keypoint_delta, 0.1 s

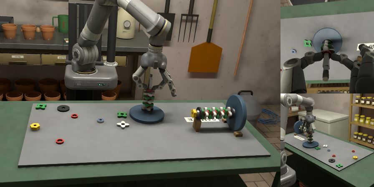R 95 565 1296, -2 100 1, 100 2 7, 21, tips 0 -24 158, 30 104 171, 0 20 160, -30 104 171. Base. Camera 713, 4 41 91, 100 -9 0

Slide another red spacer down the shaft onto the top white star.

R499504500516501502487500499t500502499i500501500m500499500r500500500 B500500500
